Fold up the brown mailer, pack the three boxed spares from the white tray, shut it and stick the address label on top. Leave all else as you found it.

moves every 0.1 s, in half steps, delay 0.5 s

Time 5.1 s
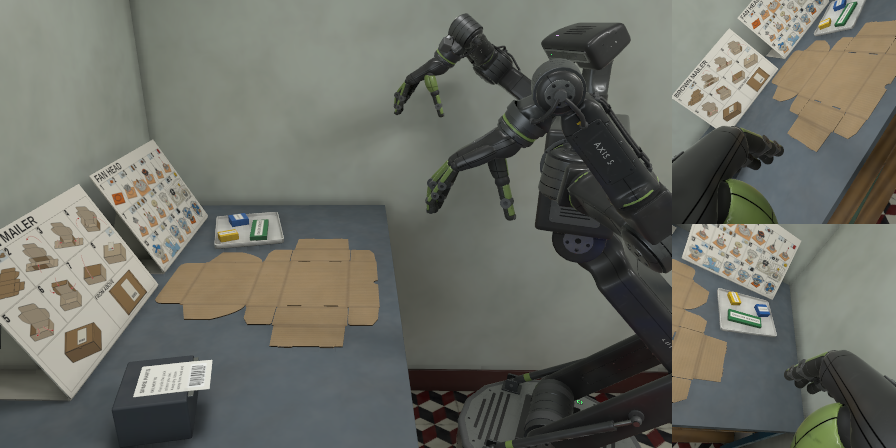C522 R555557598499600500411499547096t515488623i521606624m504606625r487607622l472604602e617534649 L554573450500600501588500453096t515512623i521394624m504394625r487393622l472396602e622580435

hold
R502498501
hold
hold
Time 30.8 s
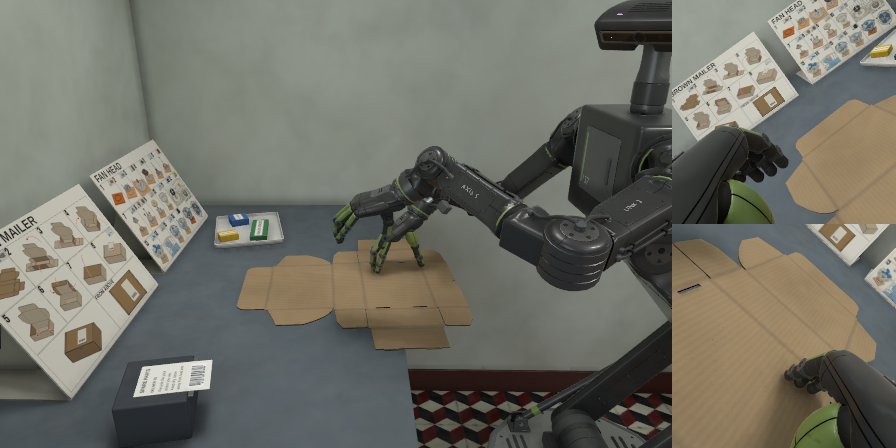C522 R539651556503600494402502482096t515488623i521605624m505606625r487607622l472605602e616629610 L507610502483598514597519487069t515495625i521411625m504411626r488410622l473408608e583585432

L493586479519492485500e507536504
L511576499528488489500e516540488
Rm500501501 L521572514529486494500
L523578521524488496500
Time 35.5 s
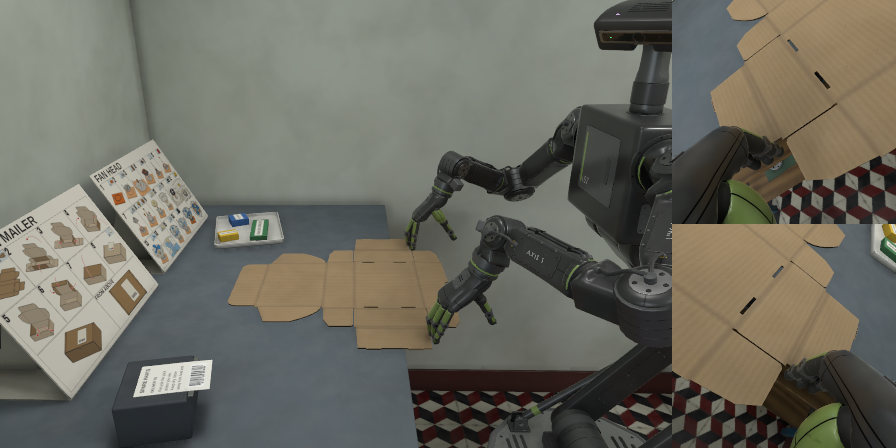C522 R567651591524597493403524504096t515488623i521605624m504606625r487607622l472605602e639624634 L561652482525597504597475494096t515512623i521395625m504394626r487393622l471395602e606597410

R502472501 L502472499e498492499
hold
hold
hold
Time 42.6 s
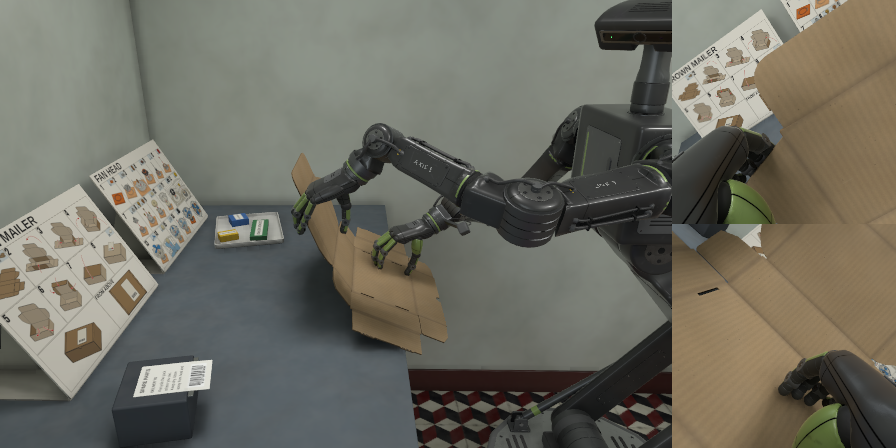C522 R535650554470595495407469481057t516513625i521581625m504589624r488590622l472591608e625634613 L493605505491599511599510493069t515495625i521411625m504410625r487409622l473409609e576578447

R502514507500502477500t500491501 L554506494500504508500e522510452
R507514506499502489500t500493500i500502500m499502501 L575494492501510511500i500502500
Rt500493500i500504500m499503502 L584494489501516511500
Ri500503500m499503502 L583502486502518509500i499502500
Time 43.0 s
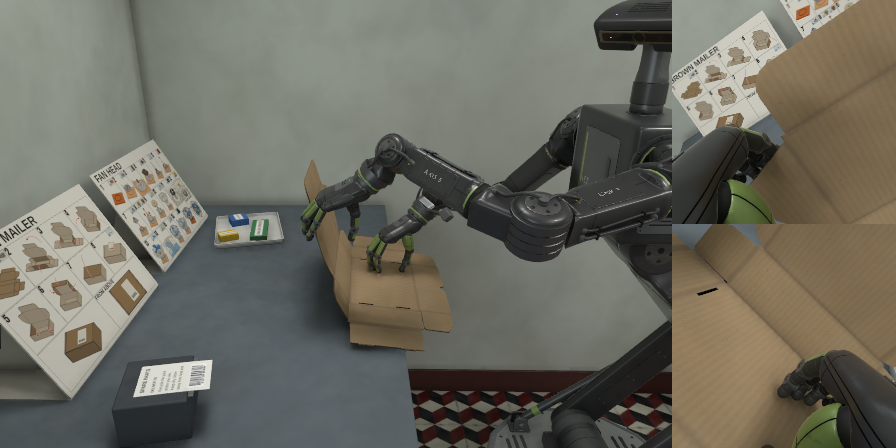C522 R534651554496600494402495481053t515518624i521583625m505588624r488590622l472591608e614629610 L498609505487598512599514494069t515495625i521411625m504410625r487409622l473409609e578582442

Rm499503502 L581508486502518509500
Rm498503503 L579514487502518509500
L579522487502520507500e549510443
Rm498504503 L577530486502520507500e553510444
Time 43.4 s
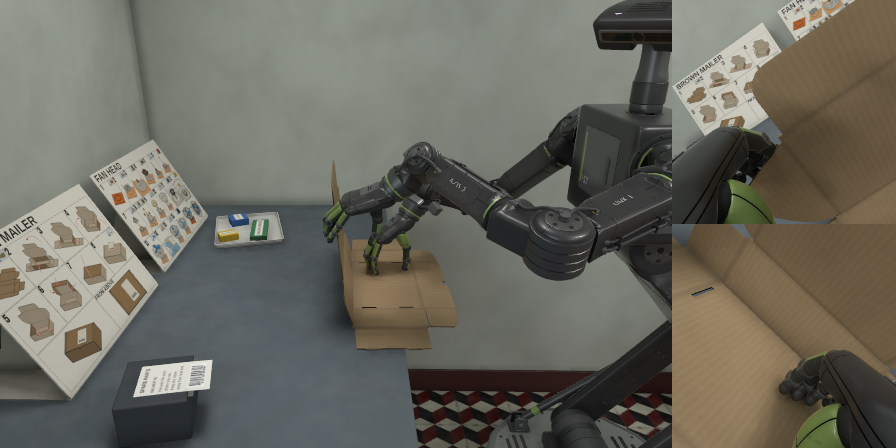C522 R534651553504600493402503481064t515508624i521587625m505588624r488590622l472591608e612627608 L512610503480597513597522487069t515495625i522411625m504410625r487409622l473409609e584584430

L572538489504518507500e556514449
Rm499505502 L563540491504516507500
L539526494501510504500i500503500
Rm499505502 L508508502
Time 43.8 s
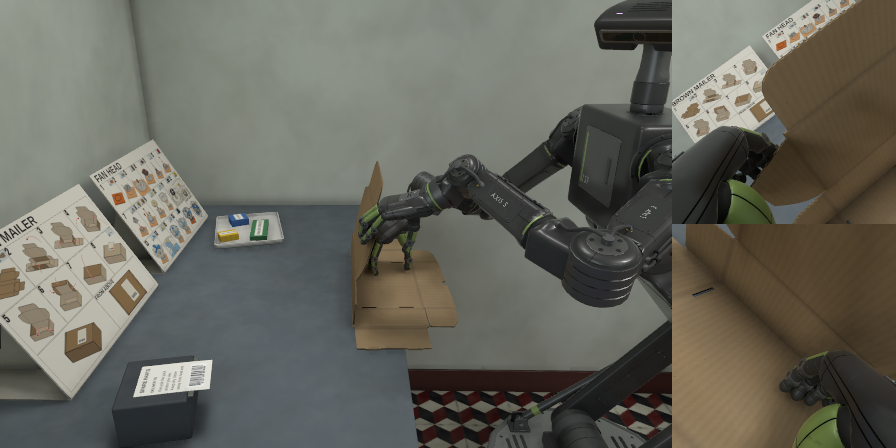C522 R534651553504600493402502481069t515505625i521589625m504588625r488590622l472591608e612627608 L529613500475595518592529474070t515495625i521410625m504410625r487409622l473409609e595588417

Rm499505502 L464480511498492493500
L425458516497482489500i500508501
L405454521496478486500
L400462522496476486500
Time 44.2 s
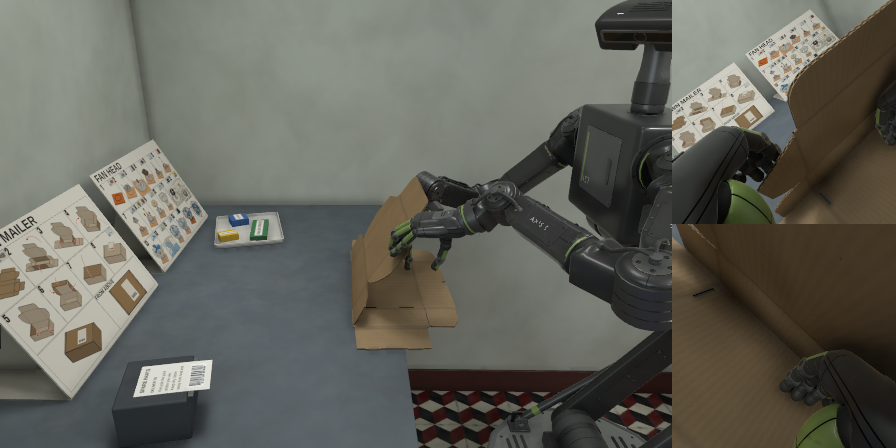C522 R534651553503600494402502481069t515505625i521589625m504589625r488590622l472591608e612627608 L542620498472593523587535465071t515495625i521406625m504410625r487410622l473409609e605591408

Rm499506502 L400474515495476488500e438474572
Rm499507502 L398486506495478488500i501500500
L399502490498482487500i501499500
R506518508m499508502 L403520477498486487500i500498500
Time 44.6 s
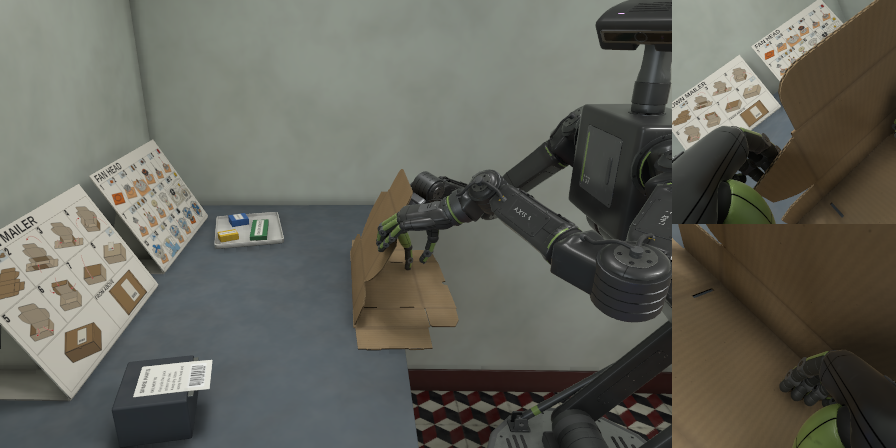C522 R534651553503600494402502481069t515505625i521589625m504588625r488590622l472591608e612627608 L529614500476595519592528474068t515495625i521413625m504410625r487410622l473409609e595588417

Rm499508501 L417540462498490485500i500498500
L436560455499496481500i500498500
Rm499509501 L460578459505496481500
L482586470515494483500
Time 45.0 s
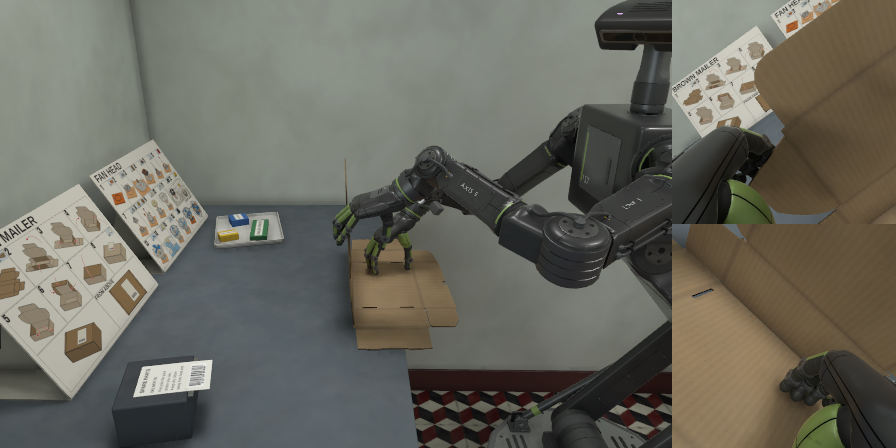C522 R534651553503600493402502481069t515505625i521589625m504588625r488590622l472591608e612627608 L507611501484598513598517489068t515495625i521414626m504410625r487410622l473409609e583584432

Rm498509502 L503580490524490488500
L516570509529486492500e519542485
L521574521526486495500
Rm499510502 L519576522522490496500
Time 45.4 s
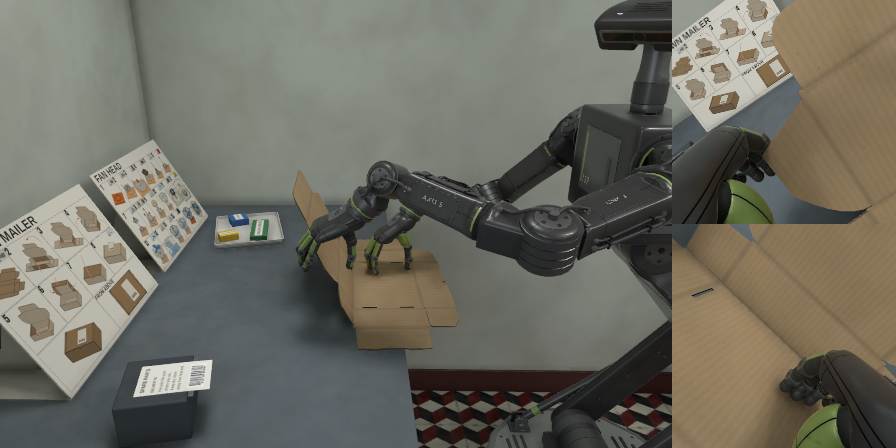C522 R534651553503600493402502481069t515505625i521589625m504588625r488590622l472591608e612627608 L493626491499599515600501494069t515495625i521411626m504410625r487410622l473409609e580586440

L512548516513494498500
L505516505
hold
Rm498510501
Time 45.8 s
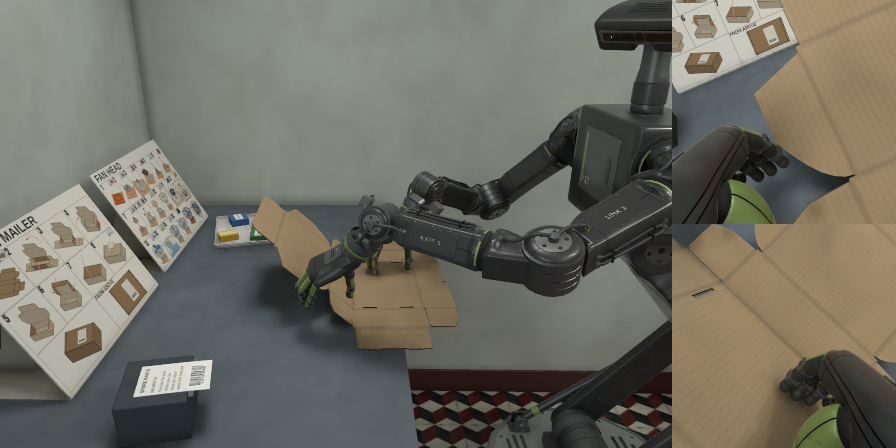C522 R534651553503600494402502481069t515505625i521589625m504589625r488590622l472591608e612627608 L496641493503595532600496502069t515495625i521411626m504410625r487410622l473409609e583596438

hold
Rm498511501
hold
L499496502
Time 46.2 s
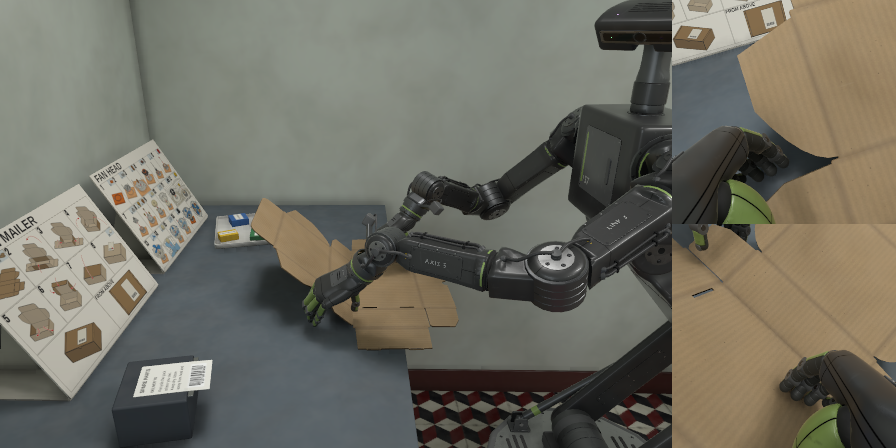C522 R534651553503600493402502481069t515505625i521589625m504589625r488590622l472591608e612627608 L497648495503592538600495504069t515495625i521411626m504410625r487410622l473409609e585600438

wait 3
L512506495500494500500
Rm499511502 L525508486500490500500
L541498493500492500500
Rm499512502 L555482505
L560474507498506501500
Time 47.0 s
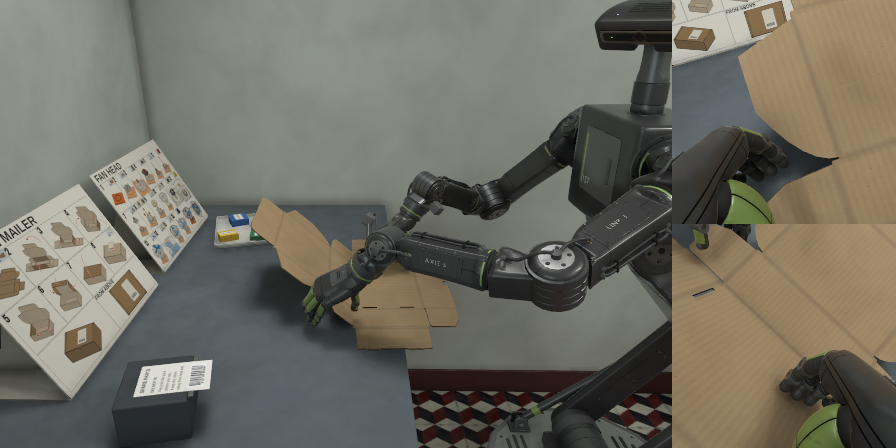C522 R534651553503600493402502481069t515505625i521589625m504589625r488590622l472591608e612627608 L497647495503592538600495504069t515495625i521411626m504410625r487410622l473409609e585600438

L560474502493512502500e520486460
L560478507490520506500
L558482514490526507500i499503500
Rm498512501 L547486532490522507500
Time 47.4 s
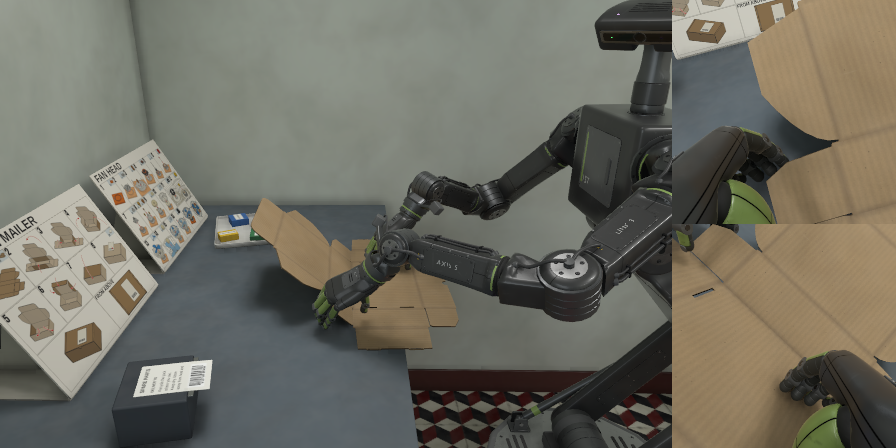C522 R534651553503600493402502481069t515505625i521589625m504589625r488590622l472591608e612627608 L505647494501592538599495510069t515495625i521411626m504410625r487410622l473409609e590601431

L532488547488514507500i500503500
L514490560488506507500
Rm499512501 L499496568486502504500
L489508570486500504500
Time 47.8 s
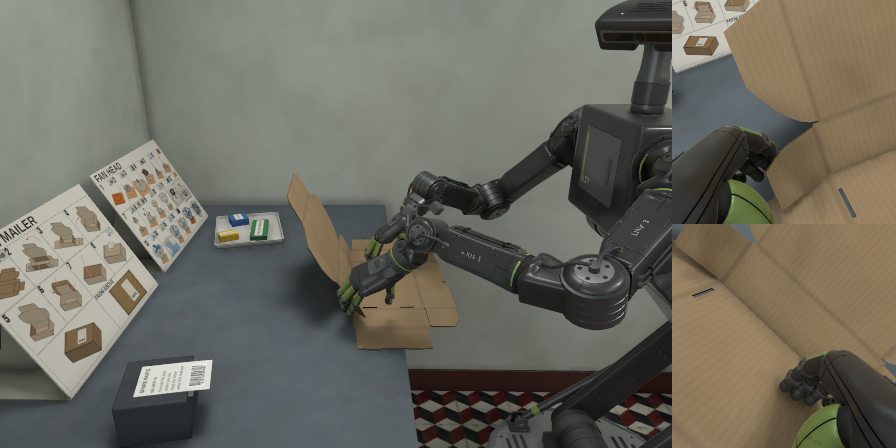C522 R534651553503600494402502481069t515505625i521589625m504589625r488590622l472591608e612627608 L518642495501595532600500496070t515495625i521409625m504410625r487410622l473409609e594599423

L480518565486500506500
L472528554484500506500e468502568
L469532543484500504500
L480522526i501499501
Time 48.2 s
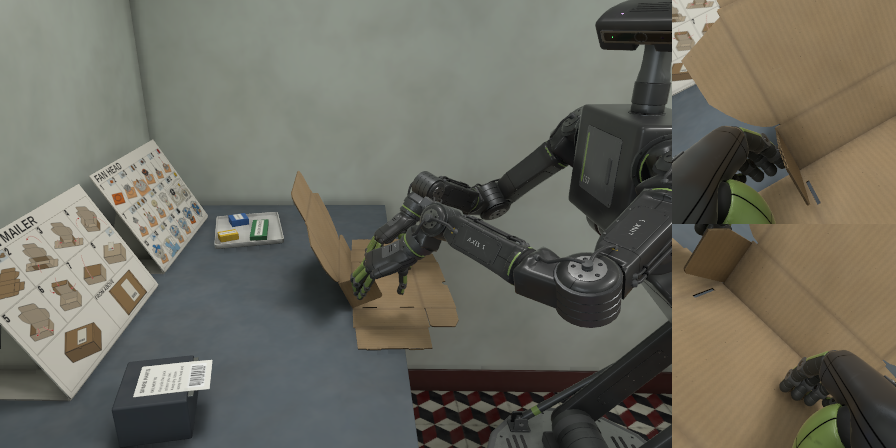C522 R534651553503600494402502481070t515505625i521589625m504589625r488590622l472591608e612627608 L522640506498597523599504490069t515495625i520411625m504410625r487410622l473409609e590600430

L496504507498502501500
L518488488500514500500
L535478479500530500500i500499500
L538476477500536500500
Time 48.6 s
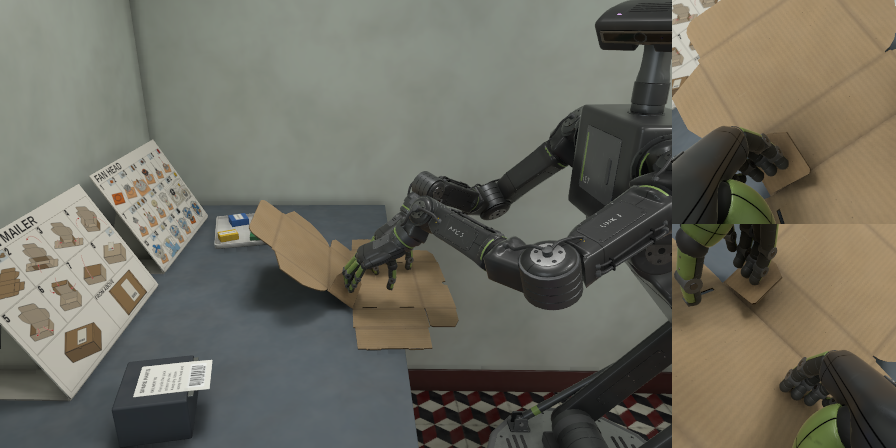C522 R534651553503600493402502481070t515505625i521589625m504589625r488590622l472591608e612627608 L516646518495599511599507490068t515495625i521413625m504410625r487410622l473409609e583601444

L534480483500536500500i500499499
L525486493496536501500
Rm499510501 L516490501494536500500
L509494505492536500500
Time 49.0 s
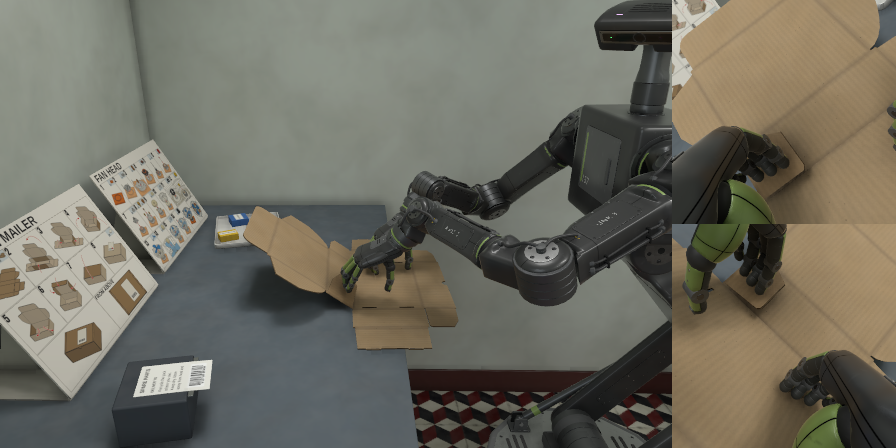C522 R534651554503600493402502481070t515505625i521589625m504590625r488590622l472591608e612627608 L520645517496599511597507478069t515495625i521411626m504410625r487410622l473409609e584600440

L504498507490536499500e491478502
Rm499509501 L501502511490534499500
L501500513491534502500
L501502513489534501500
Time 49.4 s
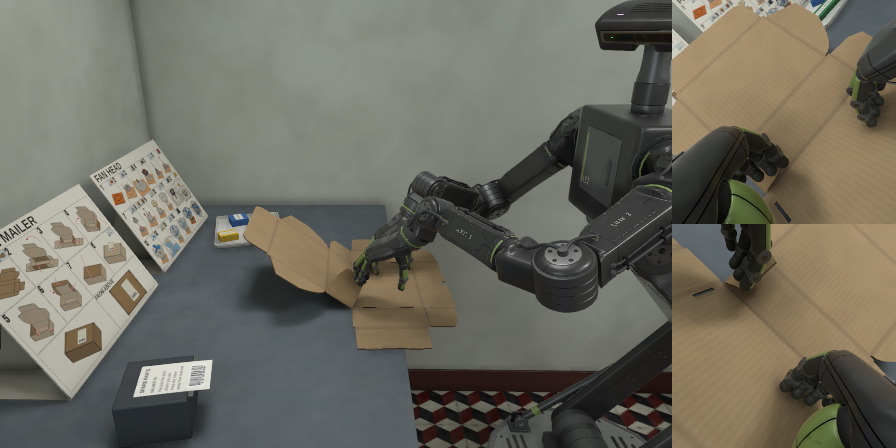C522 R534651553503600494402502481070t515505625i521589625m504591625r488590622l472591608e612627608 L526641515498600509588506452069t515495625i521411625m504411625r487410622l473409609e586597433

L498504516489534501500
Rm499509501 L496506515489536501500
L496506515487536501500r500500499
Rm499508501 L496508515487534502500
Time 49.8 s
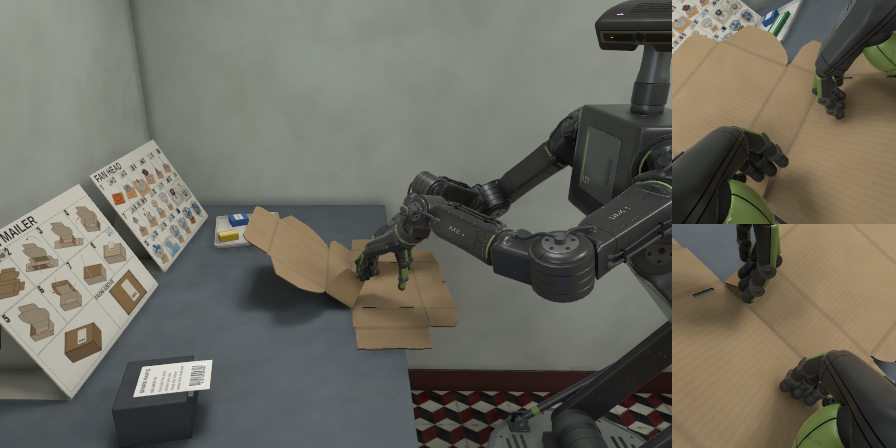C522 R534651553503600493402502481070t515505625i521589625m504590625r488590622l472591608e612627608 L526641516499600502572502431069t515495625i521410625m504411625r487410622l473409609e584593435

L497510518489534503500
L498512516489534501500
L498516516489532501500
L496528513489530501500
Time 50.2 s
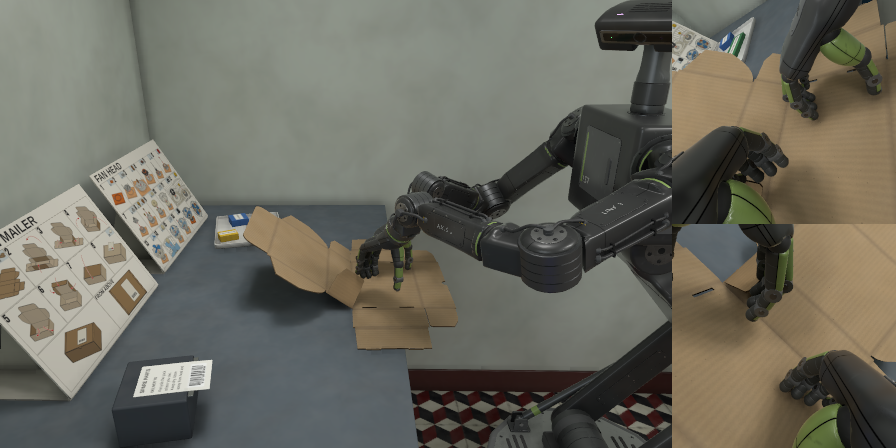C522 R534651553503600494402502481070t515505625i521589625m504590625r488590622l472591608e612627608 L525643519498600494551496414069t515495625i521410625m504411625r487410622l473409609e581591440

L497540512491524502500
L500546506496514501500r500500501
Rm498508501 L501546502e503516511
Rm498507501 L504546495
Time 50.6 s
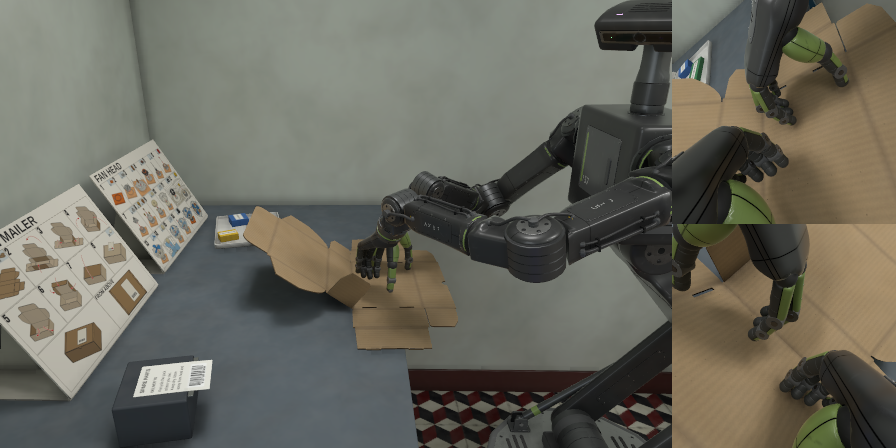C522 R534651553503600493402502481070t515505625i521589625m504590625r488590622l472591608e612627608 L524646522495599486528488405069t515495625i521410625m504411625r487410621l473409609e578591448

Li500494501
Rm499504502
Rm499503502 Li501492502
R497512510m499502502 Li502490502m501499500
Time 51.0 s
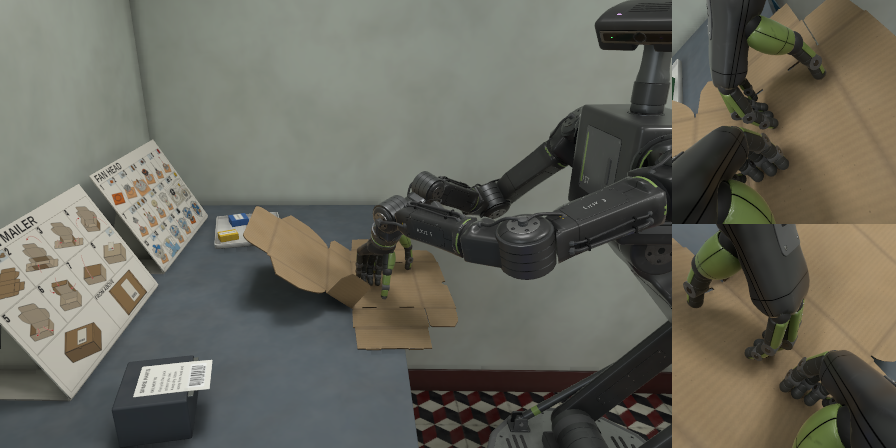C522 R534651554503600494402502481071t515505625i521589625m504592625r488590622l472591608e612627608 L523651525491599486516488402067t515495625i521415624m504411625r487410622l473409609e578594453

R494480529500502492500 Li502489501
R485446552498506493500m499501501 Li502488500
R461440566488514497500m501497499 Li502487500
R439462574482520497500m501495499 Li502485499
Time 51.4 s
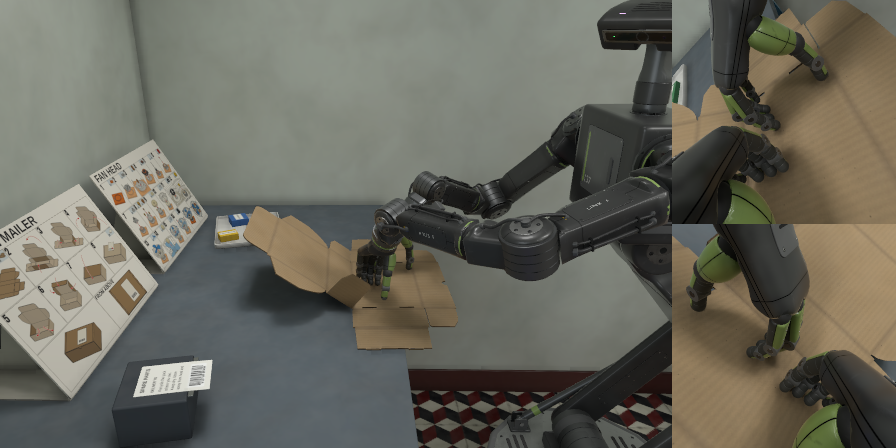C522 R535651553503600494402502481071t515505625i521589625m503592625r488590622l472591608e612627608 L523651525491599488516490402066t515495625i520416625m504411625r487410622l473409609e578594452

R426478579478524498500m501496499 Li502484499
R421484580477524500500 L503544490i502483499
R421484580477524500500 Li502483499
R422490576479526500500 Li502482498
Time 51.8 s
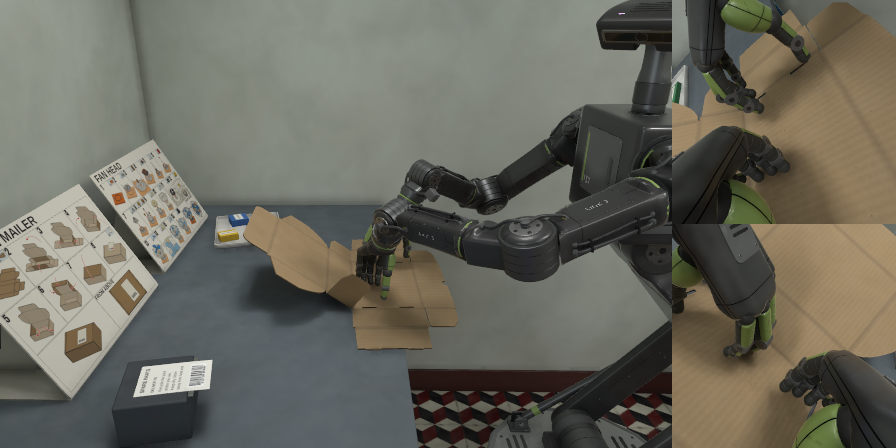C522 R531642562505599490401504486072t515505625i521589625m503593627r488590622l472591608e609623612 L523651525491599489516490402067t515495625i521416626m504410625r487410622l473409609e578594452

R430512557483522501500 Li502481498
R438536536487516501500
R461554512494508500500 Li501480497
R488558492
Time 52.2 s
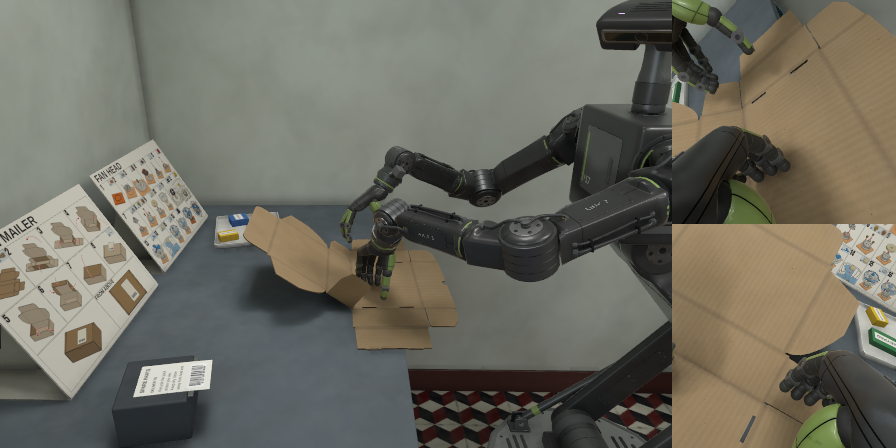C522 R515637579503596472400504503070t515505625i521589625m504590626r488590622l472591608e605617613 L523651524491599489516490402067t515495625i521415626m504410625r487410622l473409609e578594452

R521532485 Li501479497
R548496485 Li500479497
R559476492501496502500 Li500478497
R557472496503490503500
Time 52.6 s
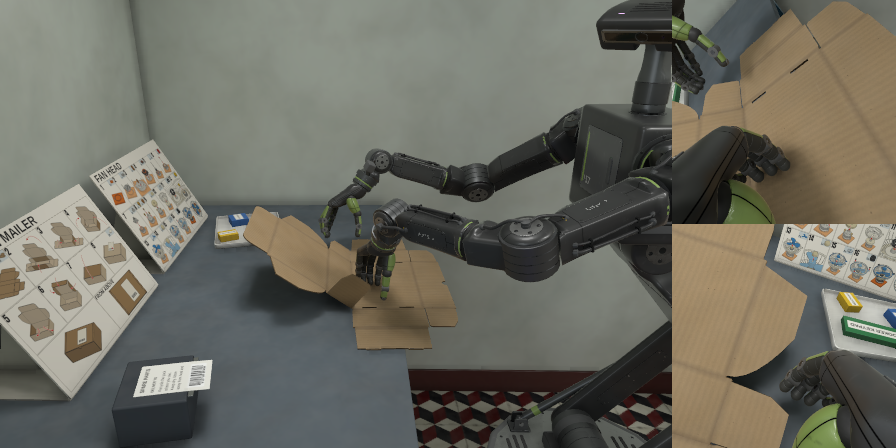C522 R502643587500592462401505514070t515505625i521589625m504590626r488590622l472591608e600614610 L523651524491599489516491402068t515495625i522414626m504410625r487410622l473409609e578594452

R558476494508482502500 Li500478497
R556482487511474505500i500497501e534504535 Li501477497
R546488471511476505500e524504524
R533492457511484505500i501496501 Li501477496
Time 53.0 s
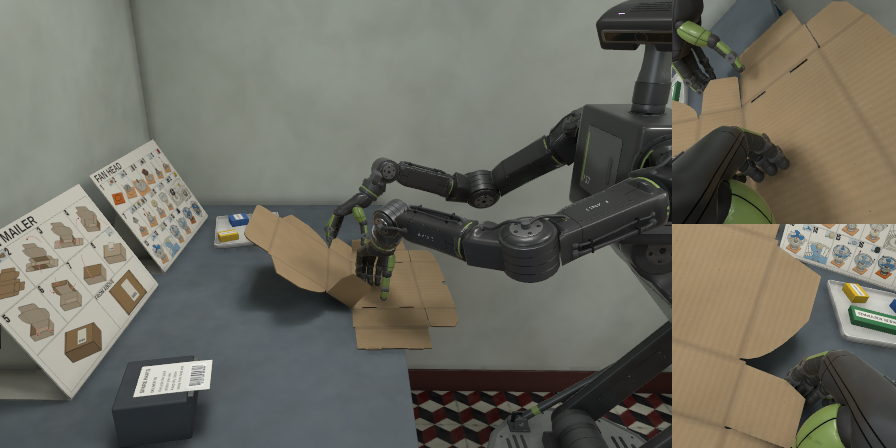C522 R511644584498593463401503513071t515505625i521592625m504590626r488590622l472591608e607620613 L523651524491599489516490402068t515495625i521413625m504410625r487410622l473409609e578594452

R514496444511492505500i501496500
R496500434513498504500 Li501476495
R481508434515500504500
R471520440515500504500
